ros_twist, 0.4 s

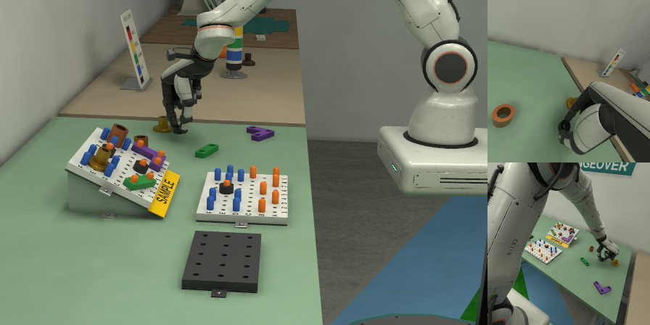R 678 -203 46, 0 0 -100, 54 -84 0, 11, tips 21 42 176, 22 87 178, 9 62 100, -14 57 88, -30 57 80. Camera 595 1799 591, -4 -95 -31, -100 3 3

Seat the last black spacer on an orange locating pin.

twist: {linear: {x: -0.077, y: 0.174, z: 0.081}, angular: {x: 0.00, y: 0.01, z: 0.05}}
gripper: {position: 0.000}
thumb: {thumb_x: 0.002, thumb_y: 0.004, thumb_z: -0.001}
index: {index_x: 0.000, index_y: 0.000, index_z: 0.000}
middle: {middle_x: 0.000, middle_y: 0.000, middle_z: -0.009}
ring: {ring_x: 0.000, ring_y: 0.003, ring_z: -0.010}
little: {little_x: -0.002, little_y: 0.002, little_z: -0.007}
